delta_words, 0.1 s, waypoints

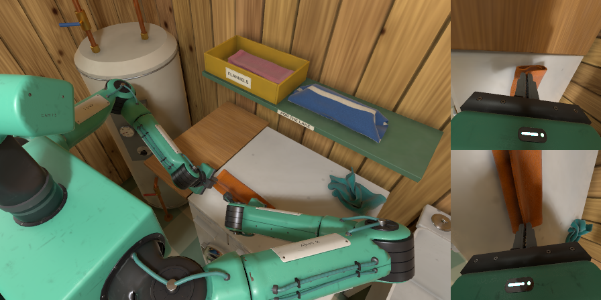R 105 864 441, 43 80 42, 50 -60 62, 3. L -71 865 599, 40 80 45, 52 -60 60, 3. Base. Camera 899, -2 75 66, 100 3 0

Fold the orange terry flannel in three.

R left 1 tipaway 0 open 10 L left 2 up 2 tipleft 1 open 10 B500500500
